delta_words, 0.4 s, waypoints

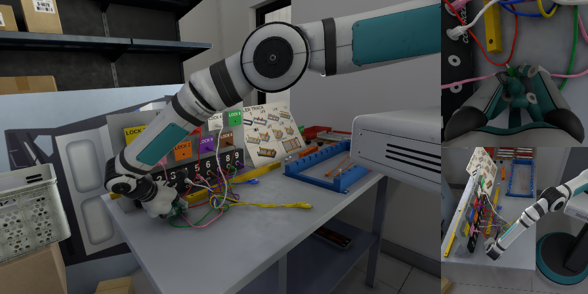R -157 373 636, 33 74 58, -37 67 -65, 24, tips 0 16 122, 12 -3 147, -15 -21 75, 12 -15 97, -11 -2 145. Base. Camera 386, -2 27 96, 100 7 0

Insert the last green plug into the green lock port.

R right 21 up 62 near 10 tipaway 1 cw 3 tipleft 2 open 7t500511482i489505493m502503515r500498496l509501495 B500500500
